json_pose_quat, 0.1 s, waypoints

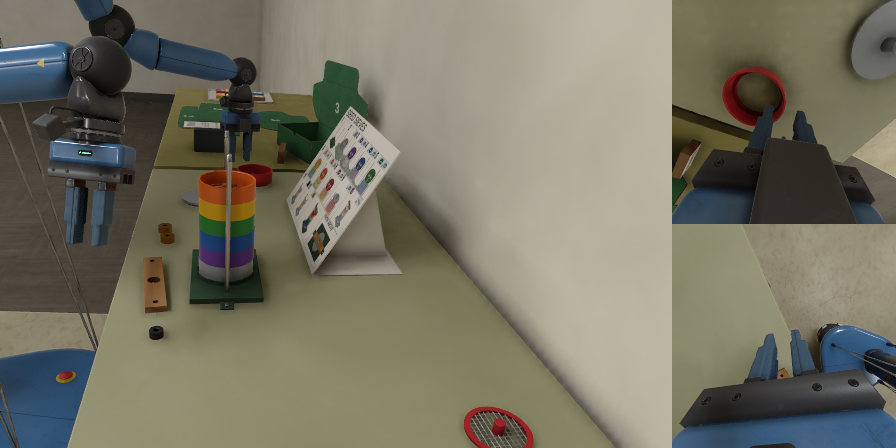R 435 -360 185, 0 -34 -94, -100 -1 0, 22. L 468 434 76, -1 -1 -100, -87 -50 1, 31. Base. Camera 772 -1018 513, -1 92 -38, 99 5 9
{"right": {"position": [0.435, -0.360, 0.185], "rotation": [0.121, 0.700, -0.693, 0.122], "gripper": 0.022}, "left": {"position": [0.468, 0.434, 0.076], "rotation": [0.004, 0.866, -0.500, -0.002], "gripper": 0.031}, "base": [0.000, 0.000, 0.000]}

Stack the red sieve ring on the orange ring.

{"right": {"position": [0.435, -0.362, 0.184]}, "left": {"position": [0.469, 0.434, 0.072], "rotation": [-0.001, 0.869, -0.496, -0.003]}}
